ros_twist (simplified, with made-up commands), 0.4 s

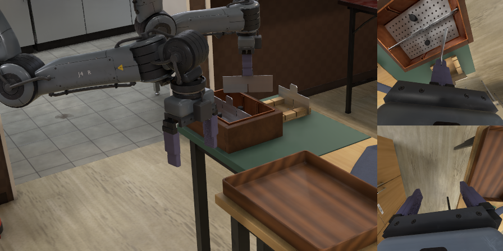R 464 3 260, 0 0 -100, 0 100 0, 94. L 75 631 168, 0 0 -100, -63 78 0, 1. Base. Camera 1261 -749 807, -67 62 -41, 70 71 -6

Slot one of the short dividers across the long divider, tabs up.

right_twist: {linear: {x: 0.000, y: 0.000, z: 0.000}, angular: {x: 0.00, y: 0.00, z: 0.00}}
right_gripper: {position: 0.094}
left_twist: {linear: {x: -0.068, y: -0.160, z: -0.001}, angular: {x: 0.01, y: -0.01, z: 1.25}}
left_gripper: {position: 0.000}
cmd_vel: {linear: {x: 0.000, y: 0.000}, angular: {z: 0.000}}
